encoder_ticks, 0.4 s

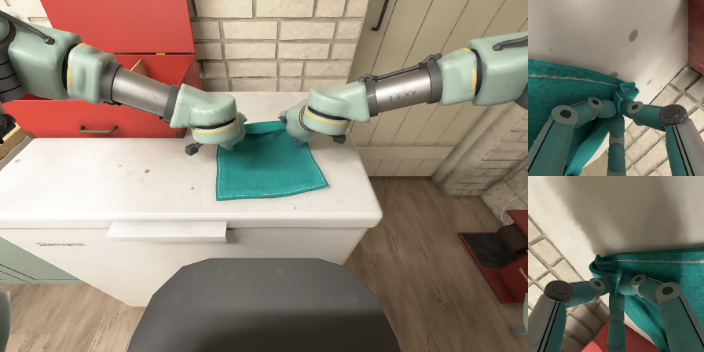R joints 110 26 -119 112 -153 69 140, 622 -82 27, 73 13 -67, -44 83 -33, 5, tips 0 -11 143, 7 6 142, -9 6 143. L joints 112 22 -120 115 -155 83 149, 602 91 26, 74 3 -67, 26 91 33, 5, tips 0 12 144, 8 -4 142, -9 -4 143. Torso joints 217. Base. Head 0 48. Camera 105 0 400, 67 0 -75, 0 -100 0
3304,2349,694,3319,311,2830,3646,5,0,-11,143,7,6,142,-9,6,143,3323,2298,680,3354,281,2994,3745,5,0,12,144,8,-4,142,-9,-4,143,217,0,0,2048,2048,2595

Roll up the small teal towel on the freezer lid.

3320,2346,704,3291,423,2809,3582,25,0,-22,147,19,11,147,-19,11,146,3332,2307,703,3317,399,2955,3680,25,0,21,146,19,-11,147,-19,-11,146,216,0,0,2048,2048,2595
